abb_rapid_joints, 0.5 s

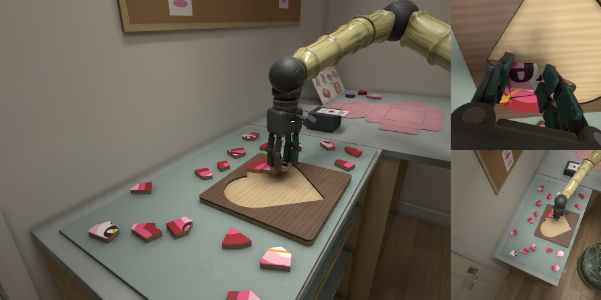R joints 122 42 62 118 108 75 -83, 633 -130 77, 0 0 -100, 49 87 0, 46. Torso joints 521. Camera 409 546 417, 47 -78 -40, -86 -50 -4
MoveAbsJ [121.9,42.5,62.4,118.2,108.3,75.4,-82.7], vmax, fine, tool0;
g_MoveTo 46.2;
Set_torso [520.5];

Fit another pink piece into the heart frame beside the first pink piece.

MoveAbsJ [121.5,42.6,62.4,119.2,108.0,75.3,-85.3], vmax, fine, tool0;
g_MoveTo 36.6;
